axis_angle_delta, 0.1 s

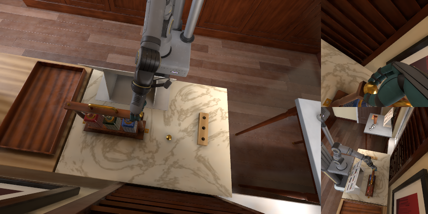R 514 -20 255, -1 2 -100, 96 -29 -1, 21, tips 11 22 104, 20 55 106, 6 56 105. Base. Camera 705 44 802, -39 2 -92, -13 99 8

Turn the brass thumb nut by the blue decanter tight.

position: 0.0 0.0 0.1; rotation: -0.02 0.00 -1.00 33.4; gripper: 0.6; thumb: 0.3 1.1 -0.3; index: -0.2 -1.0 -0.3; middle: 0.0 -0.7 -0.2
base: 0.0 0.0 0.0
